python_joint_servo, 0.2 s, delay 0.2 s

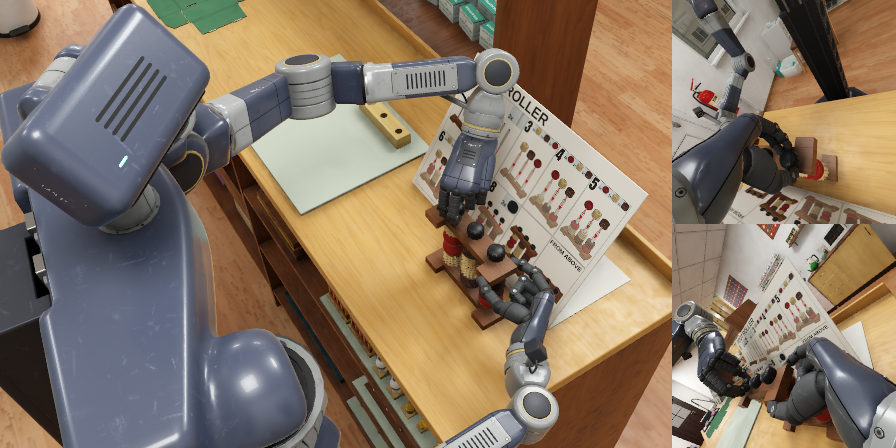R joints 39 16 -51 71 109 -52 -10, 512 0 996, -12 99 0, 99 12 -1, 33, tips 15 13 124, 15 77 125, 6 45 63, -10 43 56, -22 42 51. L joints 23 74 -73 51 102 -107 -110, 509 137 1023, 0 0 -100, 77 64 0, 26, tips 17 -26 125, 24 -66 125, 6 -66 125, -10 -43 56, -22 -42 51. Torso joints 678. Base. Camera 90 -535 1972, 18 60 -78, 91 -40 -10
right.servo_j([0.685, 0.286, -0.890, 1.241, 1.905, -0.905, -0.179])
right.gripper.move(0.033)
right.move_thumb(0.015, 0.013, 0.124)
right.move_index(0.015, 0.077, 0.125)
right.move_middle(0.006, 0.045, 0.063)
right.move_ring(-0.010, 0.043, 0.056)
right.move_little(-0.022, 0.042, 0.051)
left.servo_j([0.405, 1.293, -1.273, 0.884, 1.772, -1.864, -1.913])
left.gripper.move(0.026)
left.move_thumb(0.017, -0.026, 0.125)
left.move_index(0.024, -0.066, 0.125)
left.move_middle(0.006, -0.066, 0.125)
left.move_ring(-0.010, -0.043, 0.056)
left.move_little(-0.022, -0.042, 0.051)
torso.move(0.678)
base.move(0.000, 0.000, 0.000)

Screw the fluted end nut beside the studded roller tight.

right.servo_j([0.682, 0.289, -0.888, 1.235, 1.910, -0.908, -0.184])
right.gripper.move(0.018)
right.move_thumb(0.016, 0.044, 0.117)
right.move_index(0.018, 0.048, 0.117)
right.move_little(-0.021, 0.042, 0.051)
left.servo_j([0.712, 1.147, -1.248, 1.310, 1.645, -1.454, -1.107])
left.gripper.move(0.037)
left.move_thumb(0.015, -0.021, 0.125)
left.move_index(0.024, -0.072, 0.125)
left.move_middle(0.006, -0.073, 0.125)
left.move_ring(-0.010, -0.042, 0.059)
left.move_little(-0.022, -0.040, 0.054)
